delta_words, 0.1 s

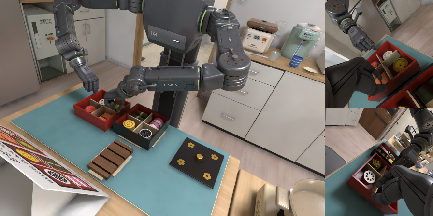R -231 472 702, 0 100 1, 88 1 -47, 8, tips 13 25 104, 13 54 105, 5 37 62, -8 34 56, -18 33 50. L -108 472 600, 0 100 0, 88 0 -47, 5, tips 13 -27 105, 13 -52 106, 6 -37 62, -8 -34 56, -18 -32 50. Base. Camera 1281, 10 59 80, 99 -17 0

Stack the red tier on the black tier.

R left 1 down 6 away 1 open 1t500500500i500500500m500500500r500500500l500500499 L down 5 near 1 close 1t500500500i501501500m500500500r500500500l500500500 B500500500
